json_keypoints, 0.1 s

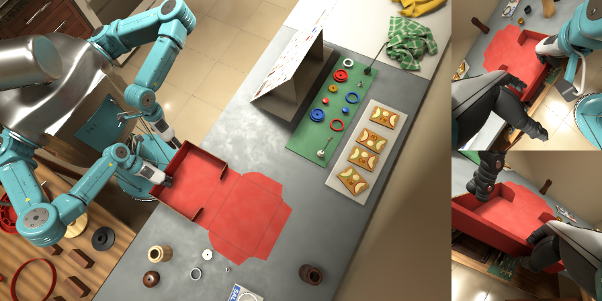R 447 -40 23, 3 17 -98, 99 -14 0, 14, tips 15 34 123, 21 62 124, 4 65 124. L 394 80 131, -37 11 -92, -89 22 39, 96, tips 15 12 123, 21 -104 125, 4 -106 125. Base. Camera 863 -93 984, -26 25 -93, 85 52 -10
{"right": {"points": [443.4, -60.8, 141.5, 429.9, -37.9, 23.3, 463.4, -42.6, 23.4], "thumb": [15.3, 34.5, 122.9], "index": [20.6, 61.5, 124.4], "middle": [4.2, 65.1, 124.2]}, "left": {"points": [438.4, 66.6, 241.7, 341.7, 92.9, 153.9, 445.3, 67.0, 108.6], "thumb": [14.8, 11.5, 122.8], "index": [21.0, -104.0, 124.8], "middle": [3.7, -105.9, 124.8]}, "base": [0.0, 0.0, 0.000]}

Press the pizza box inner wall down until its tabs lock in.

{"right": {"points": [443.5, -60.8, 141.4, 436.6, -38.8, 23.2, 456.4, -41.5, 23.3], "thumb": [17.3, 52.0, 116.9], "index": [20.7, 49.6, 120.4], "middle": [4.3, 58.2, 122.2]}, "left": {"points": [438.6, 66.6, 241.4, 342.0, 92.9, 153.5, 445.2, 67.0, 108.4], "thumb": [14.9, 11.0, 123.3], "index": [21.0, -105.1, 124.7], "middle": [3.6, -105.7, 124.8]}, "base": [0.0, 0.1, 0.000]}
